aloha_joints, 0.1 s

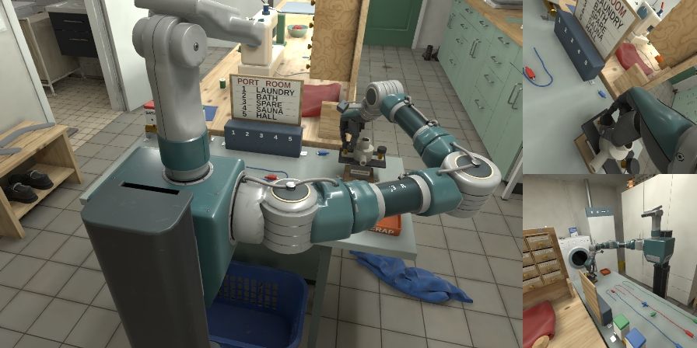R joints 88 65 -80 95 90 -61 -1, 593 -269 1008, 1 0 -100, 87 49 1, 14, tips 17 27 124, 15 68 125, 7 44 65, -10 42 58, -22 41 53. Torso joints 660. Base. Camera -380 -223 1558, 80 18 -58, 22 -97 0
[1.544, 1.143, -1.405, 1.650, 1.573, -1.061, -0.010, 0.14, 0.017, 0.027, 0.124, 0.015, 0.068, 0.125, 0.007, 0.044, 0.065, -0.010, 0.042, 0.058, -0.022, 0.041, 0.053, 0.660, 0.000, 0.000, 0.000]

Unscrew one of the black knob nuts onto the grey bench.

[1.603, 1.135, -1.479, 1.775, 1.254, -1.133, 0.601, 0.13, 0.017, 0.028, 0.123, 0.015, 0.067, 0.125, 0.007, 0.044, 0.065, -0.010, 0.041, 0.057, -0.021, 0.041, 0.052, 0.658, 0.000, 0.000, 0.000]
